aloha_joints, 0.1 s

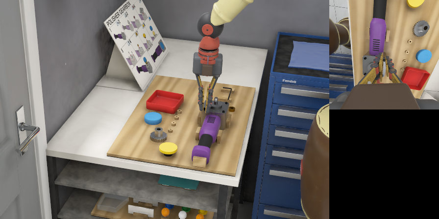R joints 6 9 32 100 0 38 -102, 537 -51 96, 0 0 -100, 99 10 0, 6. Torso joints 258. Base. Camera 385 1549 943, 15 -87 -48, -98 -19 2
[0.100, 0.152, 0.565, 1.746, -0.003, 0.671, -1.773, 0.05, 0.258, 0.000, 0.000, 0.000]

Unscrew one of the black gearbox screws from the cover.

[0.103, 0.144, 0.569, 1.756, -0.001, 0.666, -2.293, 0.00, 0.258, 0.000, 0.000, 0.000]
